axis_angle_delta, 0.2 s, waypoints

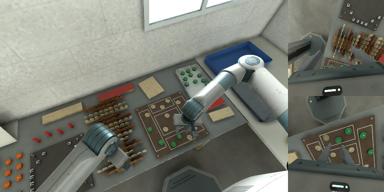R 432 3 51, 0 0 -100, 44 90 0, 42. L 404 361 217, 0 0 -100, 90 43 0, 128. Base. Camera 245 292 880, 50 -19 -85, -41 -91 -3

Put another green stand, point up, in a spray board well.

right position: 4.7 -5.1 0.9; rotation: -0.01 0.01 -1.00 2.1; gripper: 4.5
left position: 0.0 0.0 0.0
base: 0.0 0.0 0.0
